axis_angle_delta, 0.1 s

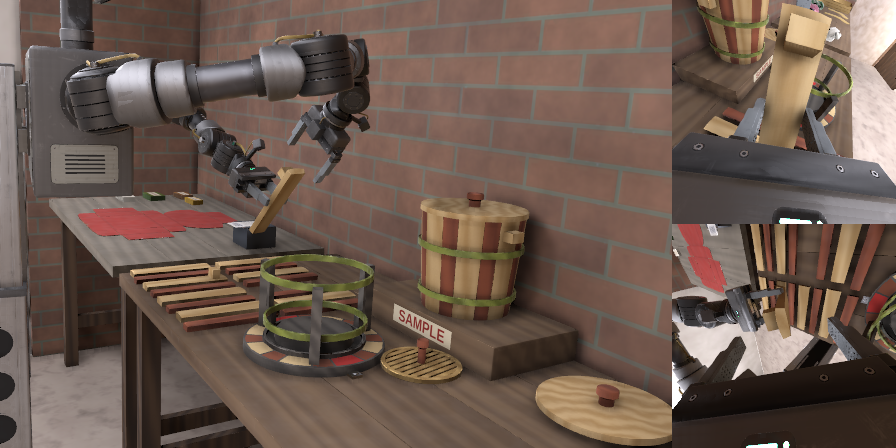R 536 -67 1158, -23 60 -76, 27 -71 -64, 110. L 500 32 1047, 32 -86 -40, -94 -35 0, 49. Base. Camera -69 -1456 1311, 44 88 -20, 90 -44 6

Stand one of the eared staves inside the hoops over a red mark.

right position: -0.1 0.2 -0.3; rotation: 0.00 0.02 -1.00 0.5; gripper: 7.0
left position: 0.0 0.0 0.0; rotation: 0.47 0.81 0.36 0.1; gripper: 3.9
